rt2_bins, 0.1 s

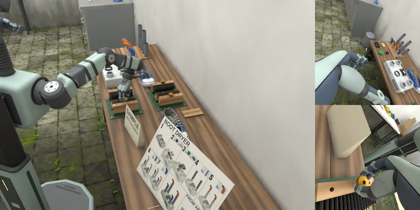R 461 -338 110, -1 1 -100, -98 19 1, 21, tips 13 21 105, 20 53 105, 6 56 105, -8 36 47. L 479 312 449, 36 -84 -42, -77 -51 38, 81, tips 13 10 103, 18 -89 104, 3 -89 105, -11 -90 102. Base. Camera -663 -907 967, 77 25 -59, 32 -95 1

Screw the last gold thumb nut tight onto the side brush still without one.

0 128 128 126 128 128 128 237 128 128 128 128 128 128 128 128 128 128 128 128 128 128 128 128 128 128 0 128 128 128 128 128 128 128 128 128 128 128 128 128 128 128
